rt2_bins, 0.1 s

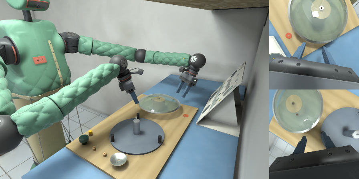R 714 110 943, 28 25 -93, 66 -75 -1, 54. L 883 357 914, -29 -31 -91, -73 69 0, 57. Base. Camera 1123 -537 1325, -49 78 -39, 85 53 -3

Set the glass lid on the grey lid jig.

0 124 136 121 130 125 132 130 128 128 128 128 128 128 123 128 128 128
